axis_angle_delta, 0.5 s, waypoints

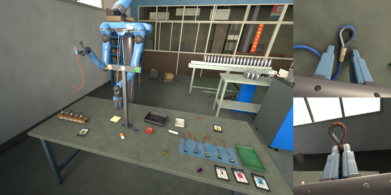R 548 -279 594, 98 19 0, 19 -98 0, 9. L 473 91 13, 0 0 -100, 41 -91 0, 32. Base. Camera 1735 765 802, -87 -23 -43, -27 96 3

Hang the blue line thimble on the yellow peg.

right position: 0.0 0.0 0.0; rotation: -0.55 0.82 0.13 0.4; gripper: 0.0
left position: 0.0 0.0 0.0; rotation: 0.27 0.25 0.93 0.1; gripper: 0.0
base: 0.0 0.0 0.0
